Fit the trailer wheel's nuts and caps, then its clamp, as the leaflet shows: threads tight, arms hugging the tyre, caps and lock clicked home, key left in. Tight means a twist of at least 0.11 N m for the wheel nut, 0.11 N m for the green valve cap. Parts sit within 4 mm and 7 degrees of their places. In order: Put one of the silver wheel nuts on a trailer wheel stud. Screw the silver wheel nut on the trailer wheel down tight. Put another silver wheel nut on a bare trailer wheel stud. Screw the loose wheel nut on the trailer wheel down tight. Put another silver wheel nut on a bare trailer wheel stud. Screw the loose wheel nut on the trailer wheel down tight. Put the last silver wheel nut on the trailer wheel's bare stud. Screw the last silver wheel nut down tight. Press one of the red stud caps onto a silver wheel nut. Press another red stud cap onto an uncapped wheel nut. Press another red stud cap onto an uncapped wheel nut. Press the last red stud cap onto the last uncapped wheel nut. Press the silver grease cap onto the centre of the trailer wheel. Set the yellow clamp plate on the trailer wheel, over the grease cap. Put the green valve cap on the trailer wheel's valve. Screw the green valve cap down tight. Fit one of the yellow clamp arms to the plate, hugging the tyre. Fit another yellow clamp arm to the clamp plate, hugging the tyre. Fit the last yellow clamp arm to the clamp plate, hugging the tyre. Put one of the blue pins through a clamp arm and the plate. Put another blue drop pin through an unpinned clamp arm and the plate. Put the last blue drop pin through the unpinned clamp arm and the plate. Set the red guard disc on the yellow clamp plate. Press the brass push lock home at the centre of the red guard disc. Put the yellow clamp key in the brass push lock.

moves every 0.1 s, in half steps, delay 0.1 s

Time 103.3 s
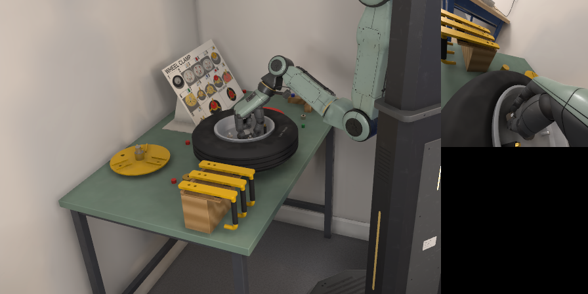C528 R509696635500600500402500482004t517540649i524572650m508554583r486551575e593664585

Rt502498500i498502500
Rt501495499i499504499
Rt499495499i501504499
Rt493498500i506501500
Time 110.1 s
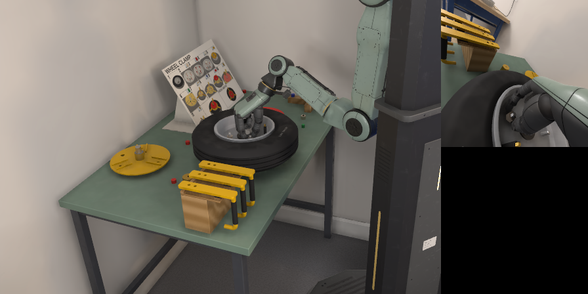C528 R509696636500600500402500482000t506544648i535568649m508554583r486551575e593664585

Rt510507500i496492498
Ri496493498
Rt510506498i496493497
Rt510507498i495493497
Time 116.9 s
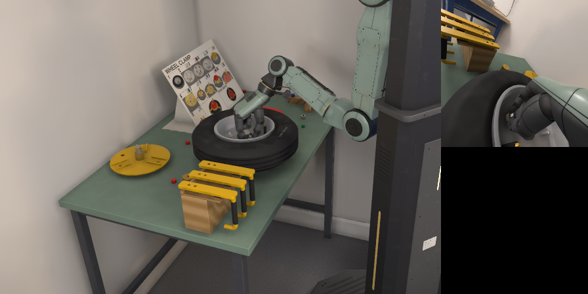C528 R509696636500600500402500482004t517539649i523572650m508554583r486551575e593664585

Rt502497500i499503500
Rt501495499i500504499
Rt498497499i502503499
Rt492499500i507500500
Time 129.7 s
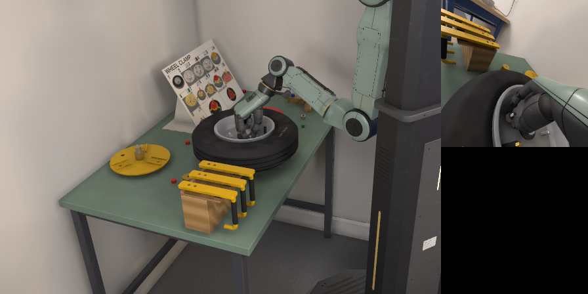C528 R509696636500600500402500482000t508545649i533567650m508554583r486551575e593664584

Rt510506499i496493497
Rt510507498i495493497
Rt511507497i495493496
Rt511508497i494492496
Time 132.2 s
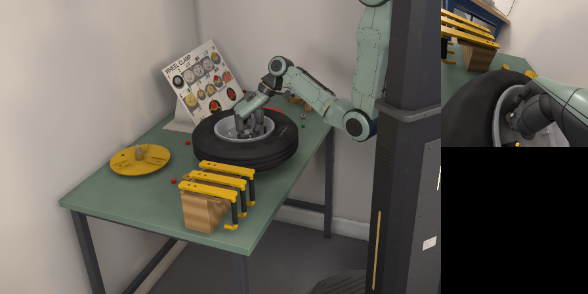C528 R509696636500600500402500482002t513541649i528571650m508554583r486551575e593664584

hold
Rt509511497
Rt505507498i500493497
Rt504499499i499500499
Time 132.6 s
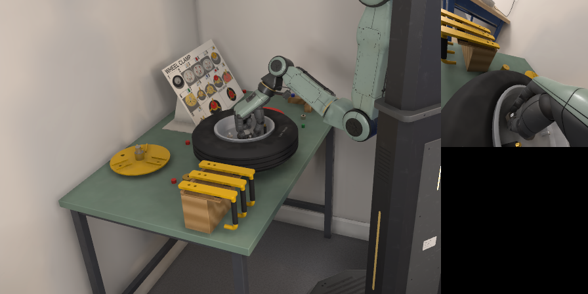C528 R509696635500600500402500482004t517540649i522572650m508554583r486551575e593664584

Rt504495500i499505500
Ri499504500
Rt501497500
hold
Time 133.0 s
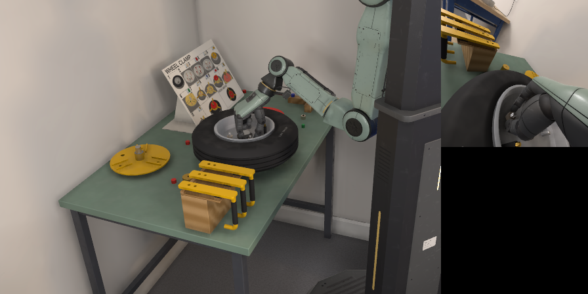C528 R509696636500600500402500482011t521535649i521577650m509554583r486551575e593664584

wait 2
Rm500499504r500499502
Rt499501500i499501500m499498505r501498504
Rm499499505r501498504
R500502500500494500500t499500500
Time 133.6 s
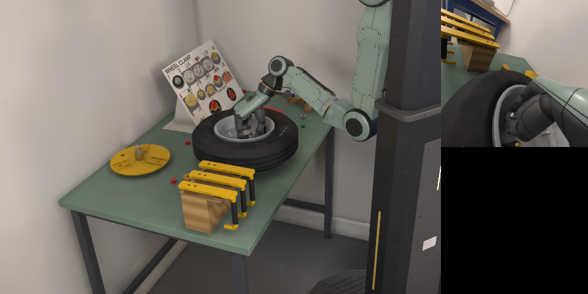C528 R509696636500600500402500482011t520535648i521577650m508552587r487549578e593664584

R499502498500482500500
R497500499500476500500
R497500499500476500500
R499500498500476500500
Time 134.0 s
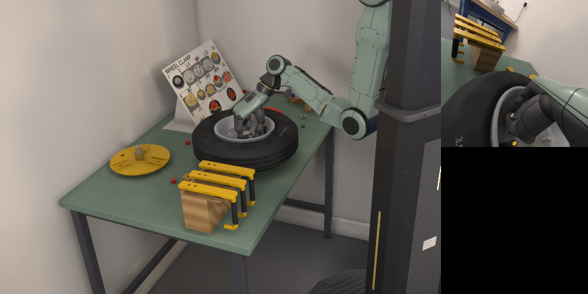C528 R509697635500600500405500469011t519535648i520578650m508552589r487548579e591664587

R500498500500474500500
R500500500499480498500
R500500500
R500500500500498500500
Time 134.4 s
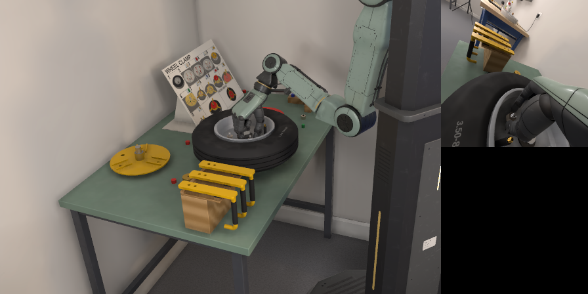C528 R509697635500600500411500455011t519534648i520578650m508552589r487548579e587663591

hold
Rt500503500i500497500
Rt500504500i501495500
Rt500504500
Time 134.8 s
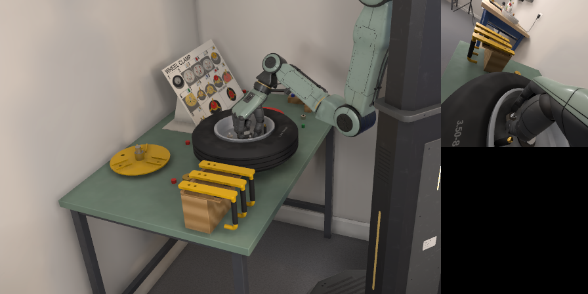C528 R509697635500600500411500454009t520536648i521577650m508552589r487548579e587663591

Rt500501500i501495500
Rt500499500i500495500
Rt500504499i500496499
Rt501514496i502488495m500500497r500500497
Rt502524493i503480492m500500496r500500496
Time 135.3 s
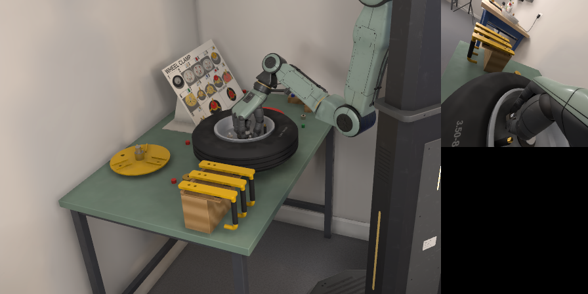C528 R509697635500600500411500454005t520538648i521571650m508552589r487548579e587663591

R500500500500508500500t503525491i504478491
R500498500500522500500i504477491m500500496r500500497
R500498500500530500500m500500496r500500497
R500498500500534500500m500500496r500500497
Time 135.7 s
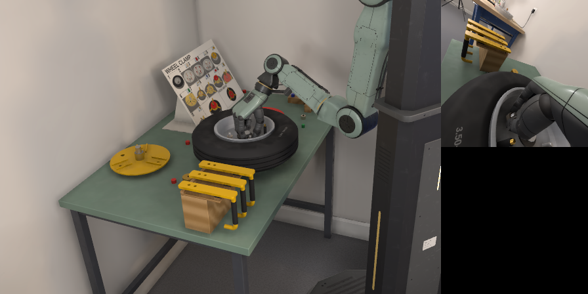C528 R509697635500600500406500467003t518539648i521571650m508553583r487548574e590664588

R500498500500534500500t505524492m500500496r500501497
R501498502501534502500m500500496r500501497
R501498502501534502500
R501498502502536499500t508524491i504478491m500501497r500501497
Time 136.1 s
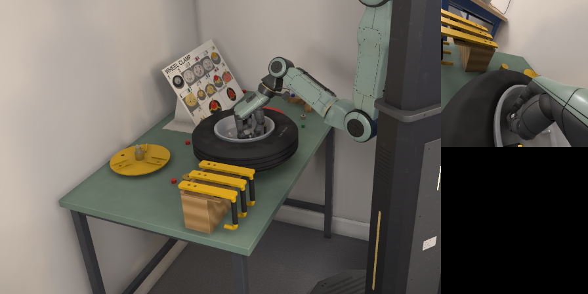C528 R509697635500600499400500492003t515539648i521571649m508553578r487549570e595664582

R501498502502536499500
R501498502501534502500t511524492m500501498r499501498
R501498502501534502500
R501498502502534499500
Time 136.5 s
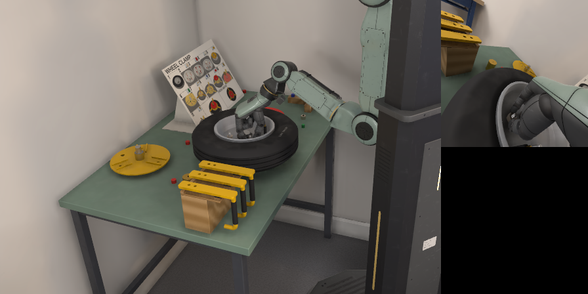C528 R509697635500600499401500515003t514540648i522570649m508554576r486550568e598664578

R501498502502528499500
Rt513525492r500501500
hold
hold
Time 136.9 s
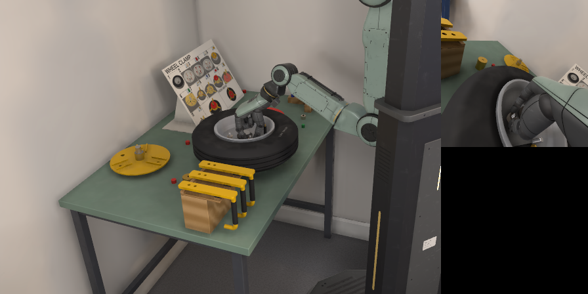C528 R509697635500600500405500530003t514540648i523570649m508554576r486551568e601664576

Rt507513497i501489497
Rt500500499i500499500r500499500
Rt500499500i500501500
hold
Rt501500500i500500499
Rt501499500
Rt500496500i499503500
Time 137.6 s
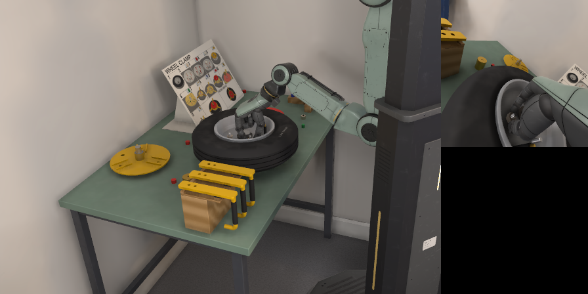C528 R509697635500600500405500530007t513537648i523573650m508554576r486551568e601664576

Ri499503500
Rt500498500
Rt502500500m500500502r500499503
Rt504500500i499501500m500498508r500499506
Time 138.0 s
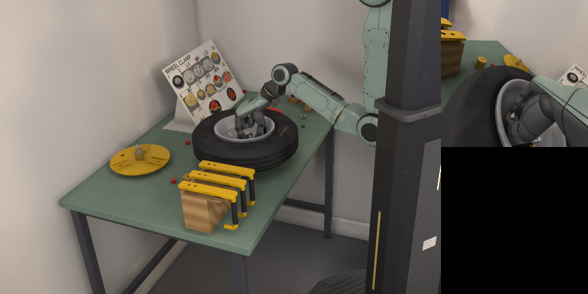C528 R509697635500600500405500530012t513534648i522576650m508554576r486551568e601664576

R500498500t504500500i499501500m500500507r501498507
R500494500t503500500i499501500m500500506r500499507
R500488500t502500501m500501504r500499506
R500482500t502500501r500500504
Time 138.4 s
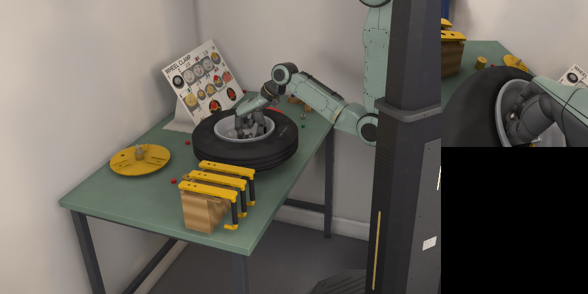C528 R509696635500600500405500530012t518534648i521578650m508553583r487548576e601664576

R500474500m500500503
R500470500
R500470500m500500502
R503464507t500496500i499504500m500500502
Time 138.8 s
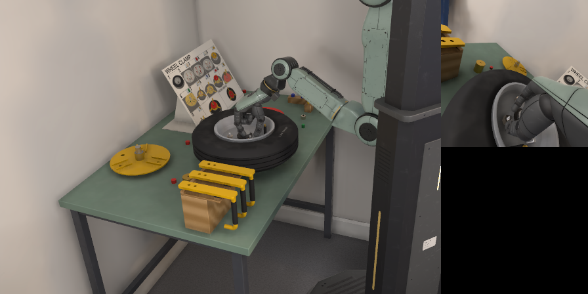C528 R509691635500600500405500530012t519534649i521578650m508553587r487548579e599664577

R508454523499502498500
R515456546500506500500m500499501
R529472573500506500500
R538488588499506498500
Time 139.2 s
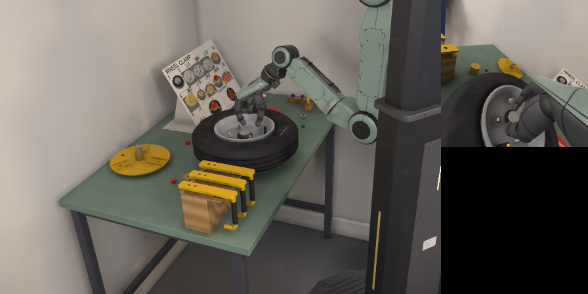C528 R512681642499600501406499533017t519530649i520582650m508553589r487548579e594664583

R541496596499506498500
R544498594500506500500
R548500593500506500500
R552500591502506499500
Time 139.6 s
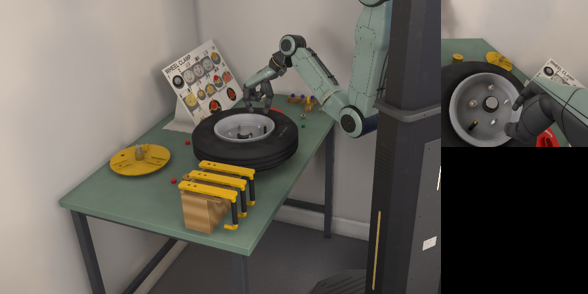C528 R521680663499600499407500537017t519530649i520582650m508552589r487548579e590663593

R556500589502506499500
R558500586501506497500
R560500585501506497500
R563500582502506499500
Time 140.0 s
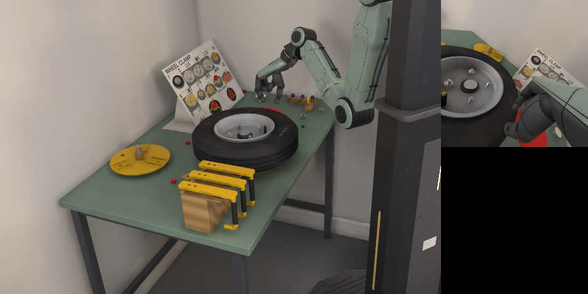C528 R532680681500600499409500540017t519530649i520582650m508552589r487548579e589662601

R566502578502508499500
R570508577502508499500
R571516574502506499500
R569528570502506499500
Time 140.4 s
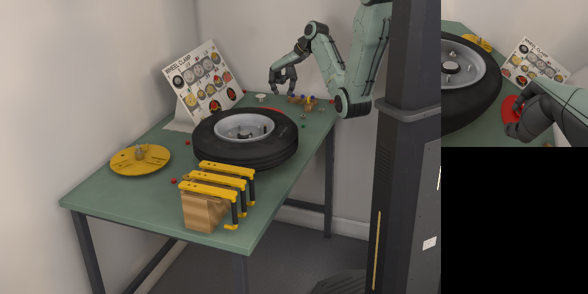C528 R548682700499600500411500545017t519530649i520582650m508552589r487548579e592658615

R569540566501506497500
R566552559501506497500
R561562550502506499500
R551572539502506499500
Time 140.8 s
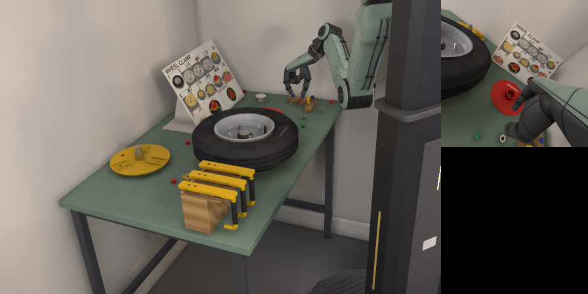C528 R563692714500600499413500549017t519530649i520582650m508552589r487548579e596655622

R539576529502506499500
R525572518502506499500
R513560510
R505540502502502499500
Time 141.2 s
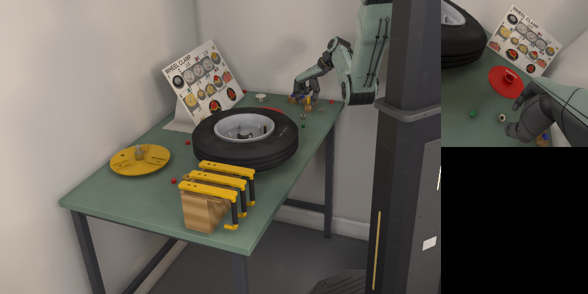C528 R571707720499600499415500553017t519530649i520582650m508552589r487548579e598654623

R500518500502502499500
hold
R499500498
hold
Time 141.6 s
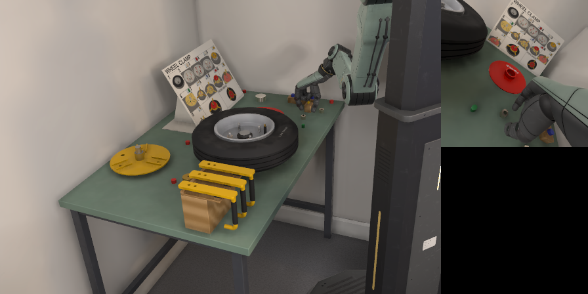C528 R572711721500600500415500553017t519530649i520582650m508552589r487548579e598654623

R495504498
R486512497
R481518495
R479518496
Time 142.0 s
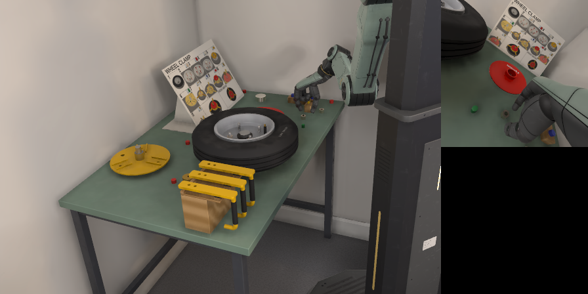C528 R570713720500600500415500553017t519530649i520582650m508552589r487548579e598655622

R484518498
R493520499
R499518498t500505500i500497500
R500514500t500507500i500496500
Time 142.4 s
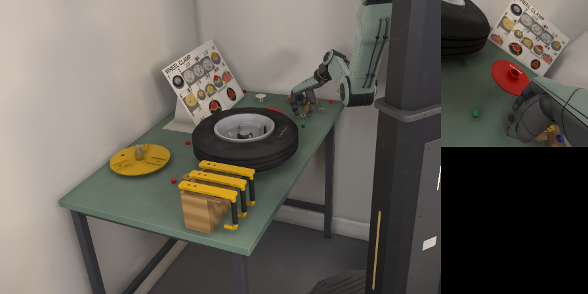C528 R567717720500600500415500553017t519530649i520582650m508552589r487548579e597655622

R500508500i500496500
R500504500t500505500i500496500
Rt500505500i500496500
Rt500506499i500495500
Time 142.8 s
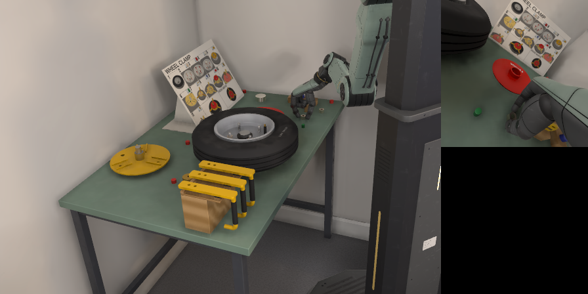C528 R567718720500600500415500553009t519536649i521577650m508552589r487548579e597655622

Rt500506499i500495500
Rt500502499i500499499
Rt501505498i501496498m500500499r500500499
Rt501509497i501492497m500500496r500500496
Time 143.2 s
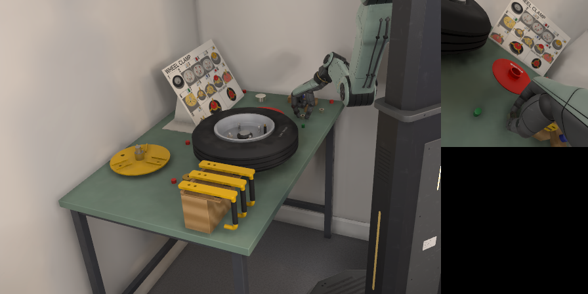C528 R567718720500600500415500553005t519539649i521574650m508552589r487548579e597655622

Rt501511497i501490497
Ri501490497m500500496r500500496
R500500500m500500496r500500497
R500498500t501510497m500500496r500500497
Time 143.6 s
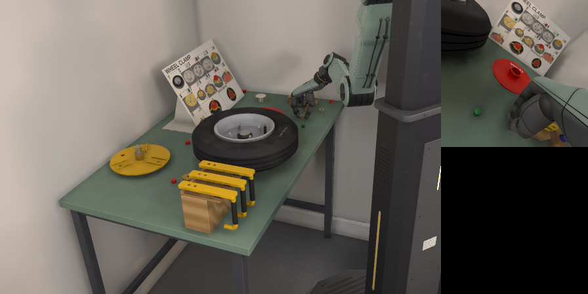C528 R567719720500600500415500553003t519541648i521574649m508552585r487548575e597655622

Ri502489497m500500496r500501497
Rm500500496r500501497
hold
Rm500500497r500501497
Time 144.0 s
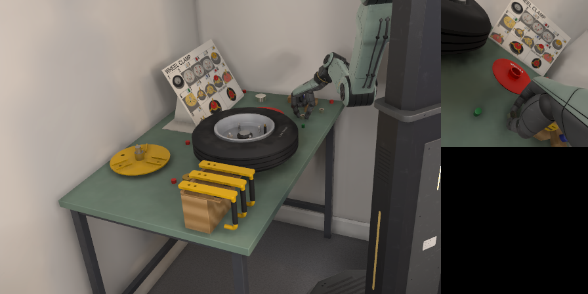C528 R567718720500600500415500553003t519541648i521574650m508553579r487549571e597655622

hold
Rt502510497m500501498r500501498
R500496500
R500492500
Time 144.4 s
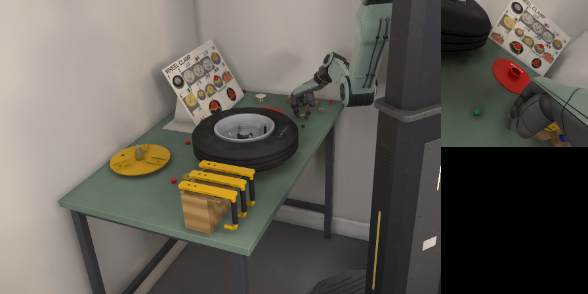C528 R567718720500600500415500553003t519541648i521574650m508553576r486551568e597655622

R499484498
R499474498
R499460498500502500500
R498448494500504500500
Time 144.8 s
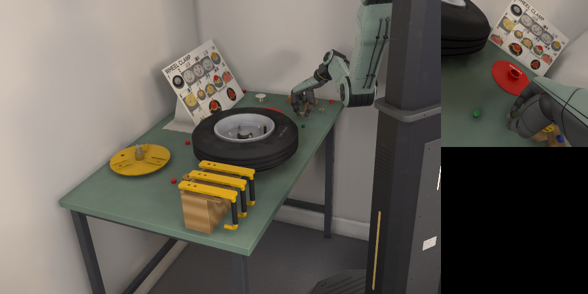C528 R567715720500600500415500553004t520541648i521574650m508553576r486551568e597655622

R489434485500508500500
R479420472500510500500
R469418459499512498500
R460426447499512498500
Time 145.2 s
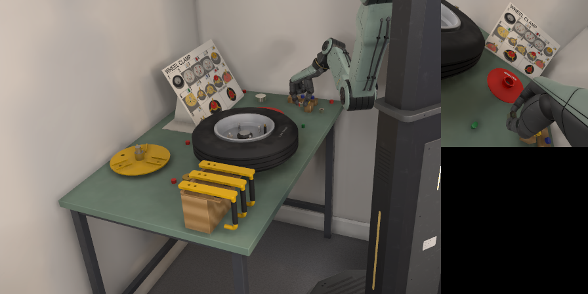C528 R565700716500600501419499558004t520541648i521574650m508553576r486551568e596657617

R453438435498512501500
R450448428498512501500
R446462423498512501500
R441474418498512501500
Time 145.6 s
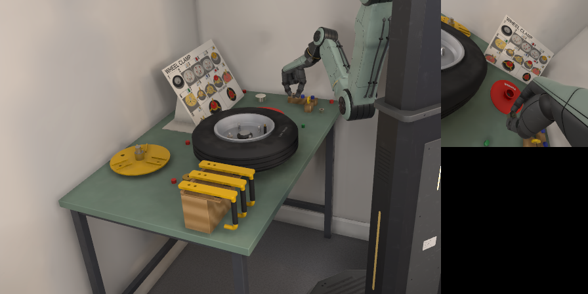C528 R554685701500600501425500566003t520541648i521574650m508553576r486551568e593661604

R441484417498512501500
R441492417498510501500
R441498417498510501500
R441500417498512501500
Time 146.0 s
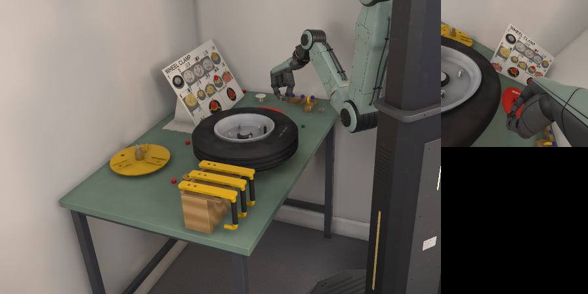C528 R542682684500600501431500572003t520541648i521574650m508553576r486551568e592663593

R441500417498512501500
R441500417498510501500
R444502420500510500500
R449506426500510500500
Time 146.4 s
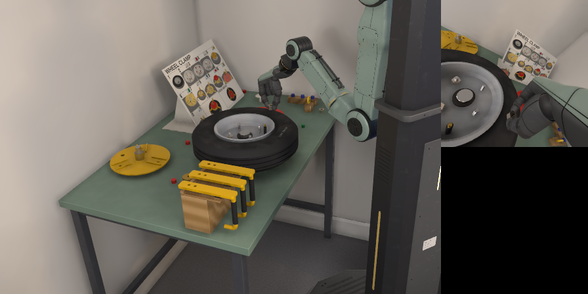C528 R529682666500600500438500578003t520541648i521574650m508553576r486551568e595664583

R461518445498508501500
R476532469498506501500
R490532487
R498514496499500503500
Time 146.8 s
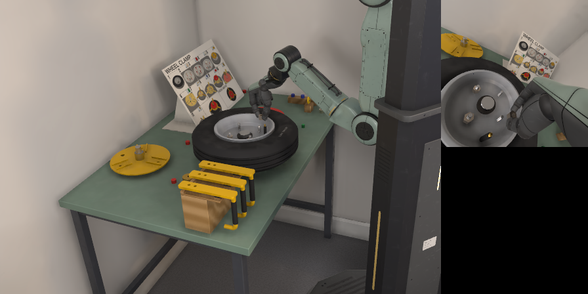C528 R520687653501600500444500583004t520541648i521574650m508553576r486551568e599664578

R500502500
hold
hold
R497502499
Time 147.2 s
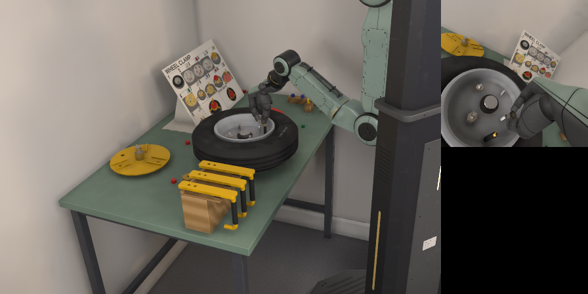C528 R520687653500600500443500582003t520541648i521574650m508553576r486551568e599664577

R495504498
R493504499
R491506499
R493506499
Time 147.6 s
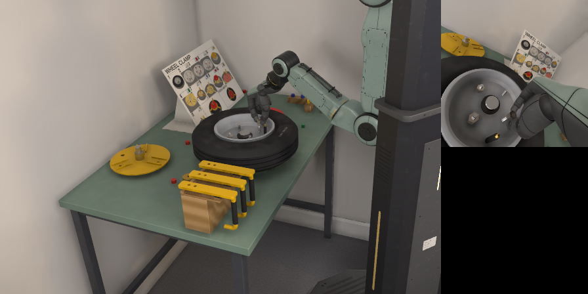C528 R519688653500600500443500582003t520541648i521574650m508553576r486551568e599664578

R497506499
R500506500
R500504500
R500504500
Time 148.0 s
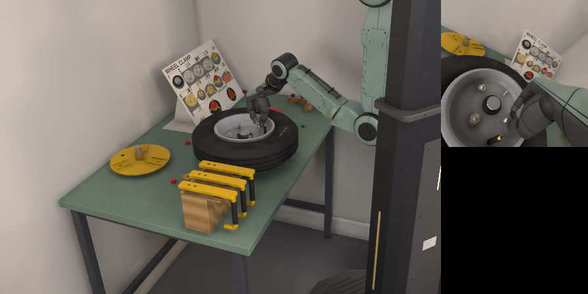C528 R518690653500600500443500582003t520541648i521574650m508553576r486551568e599664578

R500504500
R500504500
R500506500
R500508500
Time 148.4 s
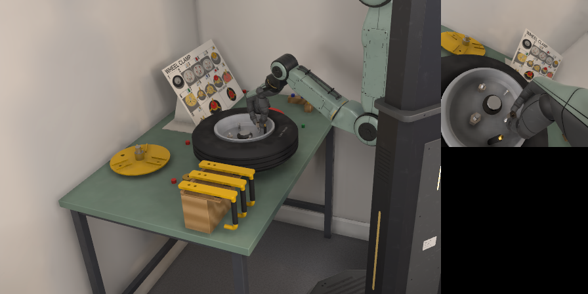C528 R518691653500600500443500582003t520541648i521574650m508553576r486551568e599664577

R500510500
R500510500
R502510499
R502510499
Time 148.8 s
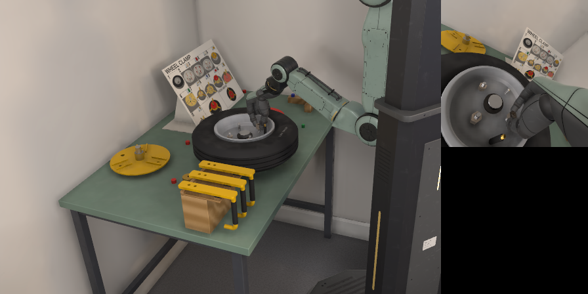C528 R518693653500600500443500582004t520541648i521574650m508553576r486551568e600664577

R500510500
R500510500
R500508500
R500504500
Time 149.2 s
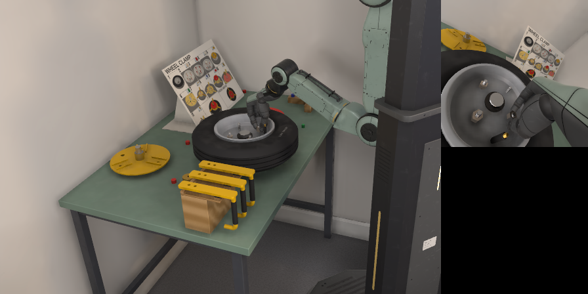C528 R518695653500600500443500582003t520541648i521574650m508553576r486551568e601664576

R500502500
hold
hold
Rt501508498i501492498m500500501r500500501
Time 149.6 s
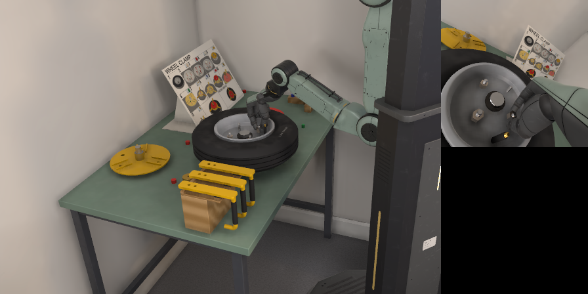C528 R518696653500600500443500582004t520541648i521574650m508553576r486551568e601664576

Rt500498500i500502500m500500502r500499502
Rt499495500i501505500m500500503r500499503
Rt495497500i505503500m500500503r500499503
Rt490501500i510499500m500500503
Rt486506500i512494500m500500503r500500502
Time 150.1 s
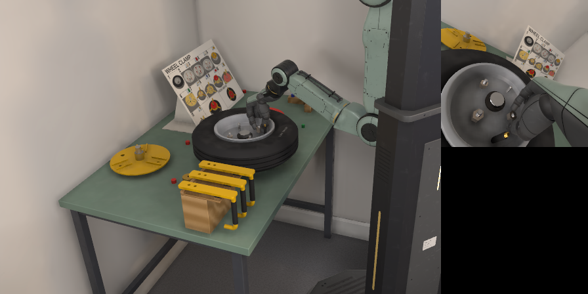C528 R518696653500600500443500582009t516537648i525578650m508553580r487549571e601664576

Rt489507500i510493500r500500502
Rt497508499i503493499m500500502
Rt505510499i497491498r500500501
Rt509511499i494489497r500500501
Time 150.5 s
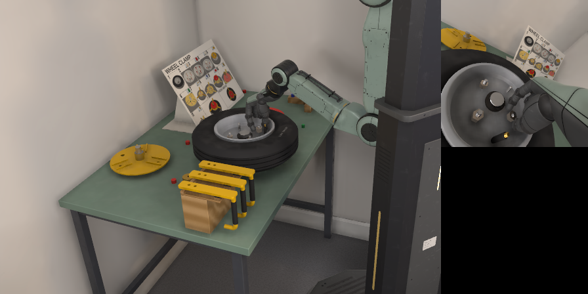C528 R518696653500600500443500582000t505546648i536569649m508553583r487549573e601664576

Rt510507500i495493498m500500501
Rt510506499r500500501
Rt510506499i496494498
Rt511507498i496494497
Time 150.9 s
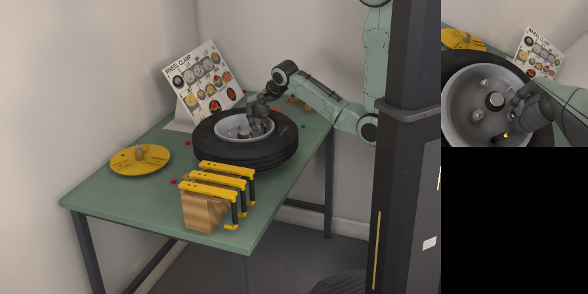C528 R518695653500600500443500582000t509545649i531569650m508553584r486549574e601664576

Rt511508497i495493497
Rt511508497i495492497
Rt511509496i495491496
Rt511511496i496491496m500500501
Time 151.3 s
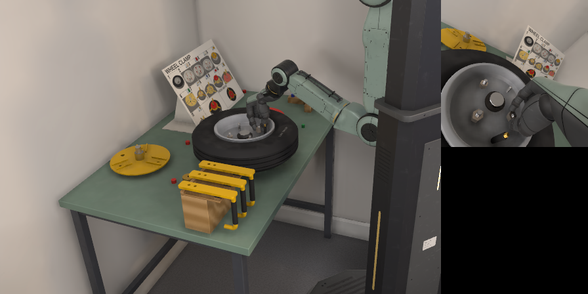C528 R518696653500600500443500582002t514542649i526572650m508553584r486549575e601664576

Rr500500501
Rt504500500i498501500
Rt502497500i498503500
Rt502495500i499504500
